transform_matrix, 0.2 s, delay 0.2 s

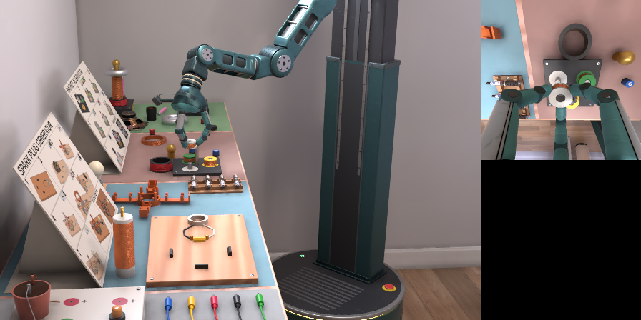R 611 -115 894, 1 0 -100, -96 -28 -1, 33, tips 0 -25 151, 21 12 151, -21 12 151. Base. Camera 1952 1246 1470, -72 -62 -31, -66 75 1
matrix: 0.276 -0.961 0.012 0.611 -0.961 -0.276 0.001 -0.115 0.003 -0.012 -1.000 0.894; gripper: 0.033; thumb: 0.000 -0.025 0.151; index: 0.021 0.012 0.151; middle: -0.021 0.012 0.151
base: 0.000 0.000 0.000

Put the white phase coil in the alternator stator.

matrix: 0.285 -0.959 0.003 0.612 -0.959 -0.285 0.002 -0.108 -0.001 -0.004 -1.000 0.882; gripper: 0.018; thumb: 0.000 -0.015 0.147; index: 0.009 0.005 0.145; middle: -0.009 0.005 0.145
base: 0.000 0.000 -0.001
